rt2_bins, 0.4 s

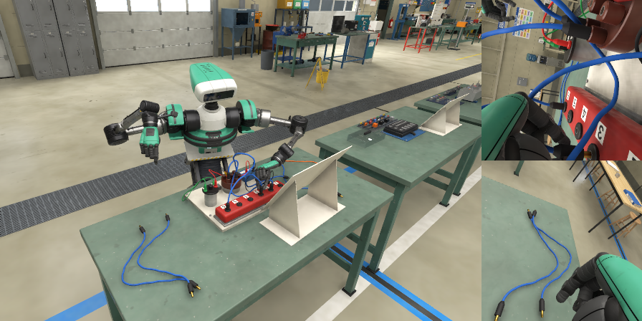R 464 -325 285, 1 1 -100, 99 -14 1, 16, tips 15 25 124, 16 68 125, 6 44 74, -10 40 66, -21 39 60. L 538 138 117, 60 -27 -75, 11 96 -27, 1, tips 10 -36 125, 16 -60 127, 6 -45 63, -10 -44 56, -22 -42 51. Base. Camera 1649 -332 917, -83 27 -48, 29 96 4

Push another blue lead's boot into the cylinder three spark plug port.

0 128 128 128 128 128 128 215 128 128 128 128 128 128 128 128 128 128 128 128 128 128 128 128 128 127 128 128 128 255 128 128 128 128 128 128 128 128 128 128 128 128 128 128 128 128 128 128
